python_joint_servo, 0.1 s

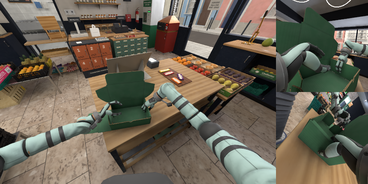R joints 48 28 -28 75 111 -101 -33, 507 -100 890, 0 5 -100, -12 99 5, 3, tips 13 41 103, 17 56 104, 3 57 102. L joints 36 57 -60 105 51 22 49, 469 81 972, 9 -95 -31, -86 9 -51, 37, tips 13 -14 105, 18 -63 105, 3 -65 105. Torso joints 283. Base. Camera 123 -5 1418, 74 -5 -67, -6 -100 1
right.servo_j([0.837, 0.488, -0.492, 1.310, 1.941, -1.761, -0.578])
right.gripper.move(0.003)
right.move_thumb(0.013, 0.041, 0.103)
right.move_index(0.017, 0.056, 0.104)
right.move_middle(0.003, 0.057, 0.102)
left.servo_j([0.637, 1.002, -1.039, 1.838, 0.885, 0.375, 0.857])
left.gripper.move(0.037)
left.move_thumb(0.013, -0.014, 0.105)
left.move_index(0.018, -0.063, 0.105)
left.move_middle(0.003, -0.065, 0.105)
torso.move(0.283)
base.move(0.000, 0.000, 0.000)

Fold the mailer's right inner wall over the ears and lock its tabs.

right.servo_j([0.834, 0.486, -0.493, 1.304, 1.936, -1.759, -0.584])
right.gripper.move(0.000)
right.move_thumb(0.016, 0.062, 0.091)
right.move_index(0.017, 0.042, 0.099)
right.move_middle(0.004, 0.047, 0.098)
left.servo_j([0.803, 1.054, -1.177, 1.839, 0.721, 0.379, 0.882])
left.gripper.move(0.032)
left.move_thumb(0.013, -0.017, 0.105)
left.move_index(0.018, -0.061, 0.105)
left.move_middle(0.003, -0.061, 0.105)
